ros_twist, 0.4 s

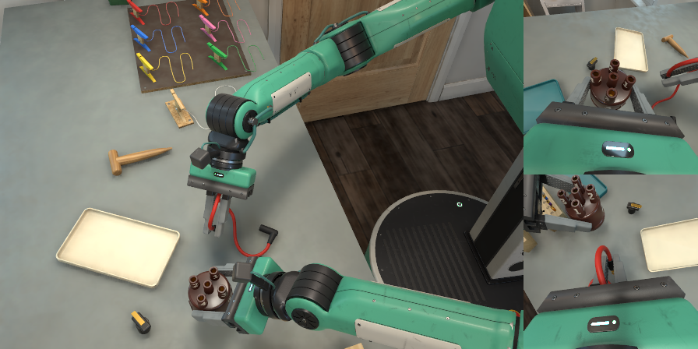R 772 188 116, 25 57 -78, 91 -42 -2, 11. L 788 314 113, 72 -39 -57, -46 -89 3, 73. Camera 761 680 875, -10 -62 -78, -99 14 1

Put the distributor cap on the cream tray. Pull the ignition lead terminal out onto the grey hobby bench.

right_twist: {linear: {x: -0.045, y: 0.055, z: -0.169}, angular: {x: -0.20, y: 0.09, z: -0.25}}
right_gripper: {position: 0.008}
left_twist: {linear: {x: 0.005, y: 0.015, z: 0.000}, angular: {x: 0.03, y: 0.00, z: -0.01}}
left_gripper: {position: 0.069}
